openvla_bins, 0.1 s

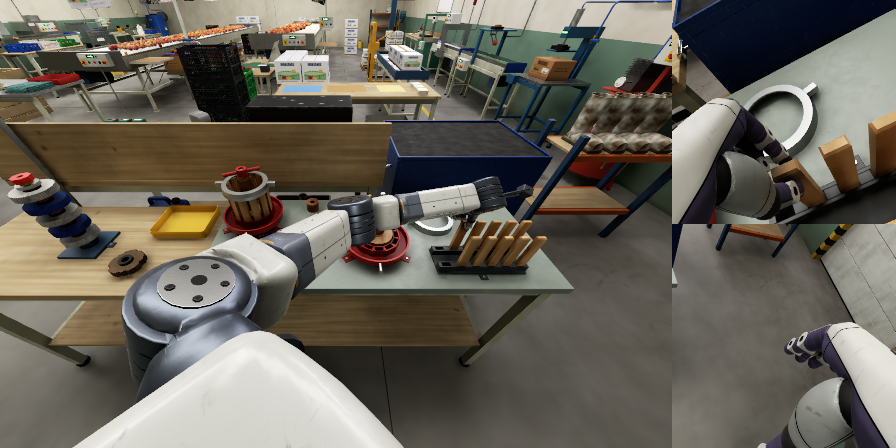R 612 156 -22, 0 74 68, 76 -44 48, 96, tips 15 -12 123, 21 106 124, 4 106 125, -13 107 122, -28 104 102. L 409 1 747, 25 71 66, 0 68 -74, 2, tips 15 -34 125, 16 -58 126, 7 -44 74, -10 -40 66, -22 -39 60. Head 50 43. Camera 648, 0 -74 -68

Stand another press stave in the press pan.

128 128 128 128 128 128 255 128 128 128 128 128 128 128 128 128 128 128 128 128 128 128 128 127 127 128 128 128 0 129 123 127 130 133 126 129 128 125 128 128 126 129 128 126 128 128
